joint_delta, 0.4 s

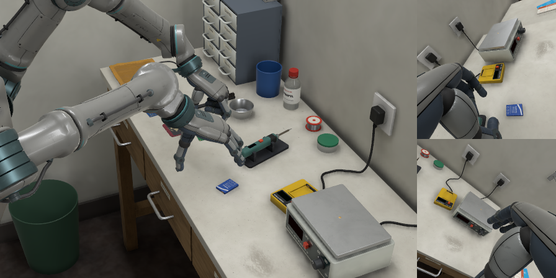R joints 140 28 59 103 86 62 -145, 542 0 319, 0 0 -100, 95 32 0, 93, tips 15 -10 122, 21 103 119, 4 105 123, -13 105 119, -28 101 98. L joints 145 5 -31 104 -119 55 66, 542 337 175, -2 -15 -99, -94 33 -3, 19, tips 15 -21 112, 16 -74 114, 7 -36 85, -9 -31 77, -18 -32 69. Torso joints 805. Camera 563 -1080 1148, -1 81 -58, 100 2 0

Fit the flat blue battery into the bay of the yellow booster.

R500500500500501501500500 L337576575321415592428504t500501499i499501496m500500499r500501499l501500500
